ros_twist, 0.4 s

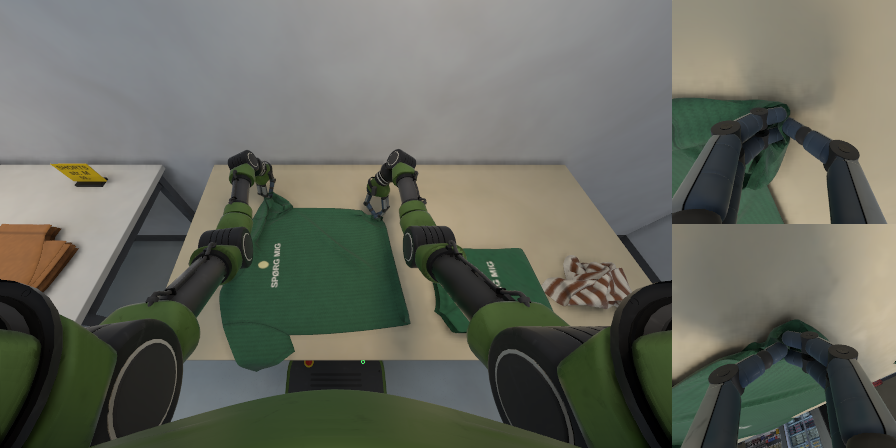R 646 -157 828, -41 1 -91, -50 -84 22, 0, tips 0 -5 141, 12 7 144, -12 7 144. L 755 284 827, -2 0 -100, 94 -35 -2, 0, tips 0 6 142, 12 -6 144, -12 -4 144. Base. Head 0 57. Camera 106 1 1606, 54 0 -84, 0 -100 0

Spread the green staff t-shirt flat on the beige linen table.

right_twist: {linear: {x: 0.000, y: 0.001, z: -0.001}, angular: {x: 0.00, y: 0.00, z: 0.00}}
right_gripper: {position: 0.042}
right_thumb: {thumb_x: 0.000, thumb_y: -0.101, thumb_z: 0.035}
right_index: {index_x: 0.000, index_y: 0.087, index_z: 0.024}
right_middle: {middle_x: 0.000, middle_y: 0.088, middle_z: 0.025}
left_twist: {linear: {x: 0.001, y: 0.001, z: -0.001}, angular: {x: 0.00, y: -0.01, z: 0.00}}
left_gripper: {position: 0.043}
left_thumb: {thumb_x: 0.000, thumb_y: 0.102, thumb_z: 0.033}
left_index: {index_x: 0.000, index_y: -0.091, index_z: 0.023}
left_middle: {middle_x: 0.000, middle_y: -0.093, middle_z: 0.023}
cmd_vel: {linear: {x: 0.000, y: 0.000}, angular: {z: 0.000}}
head: {pan: 0.00, tilt: 0.00}
